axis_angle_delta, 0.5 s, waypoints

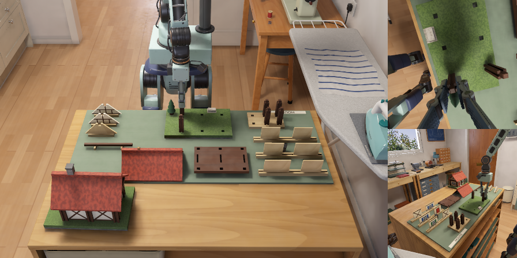R 351 47 98, 1 0 -100, 100 2 1, 17. Base. Camera 1632 123 1069, -75 -2 -66, -2 100 0

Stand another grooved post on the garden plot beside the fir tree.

position: 0.0 0.0 -0.5; rotation: 0.69 0.03 -0.73 0.7; gripper: 1.0
